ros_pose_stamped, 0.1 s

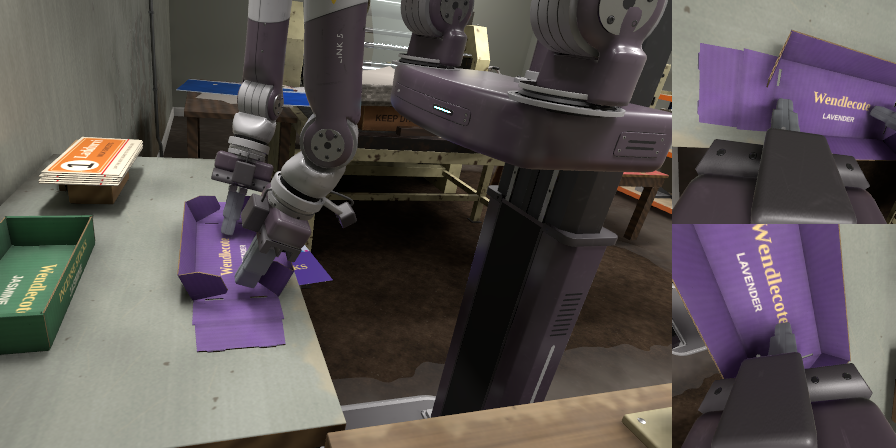R 432 -75 17, 24 29 -93, 97 -8 23, 0. L 415 111 32, 38 -14 -91, 0 -99 15, 0. Base. Camera 472 639 357, -28 -87 -41, -96 26 11
right_pose: {position: {x: 0.4319, y: -0.0752, z: 0.0174}, orientation: {x: -0.710, y: -0.678, z: -0.191, w: 0.022}}
right_gripper: {position: 0.0000}
left_pose: {position: {x: 0.4152, y: 0.1107, z: 0.0315}, orientation: {x: 0.978, y: 0.015, z: 0.195, w: 0.076}}
left_gripper: {position: 0.0000}
base: {forward: 0.0000, left: 0.0000, turn_left: 0.000}

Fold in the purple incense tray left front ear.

right_pose: {position: {x: 0.4306, y: -0.0748, z: 0.0108}, orientation: {x: -0.710, y: -0.678, z: -0.190, w: 0.024}}
left_pose: {position: {x: 0.4158, y: 0.0962, z: 0.0351}, orientation: {x: 0.978, y: 0.012, z: 0.198, w: 0.063}}
left_gripper: {position: 0.0003}
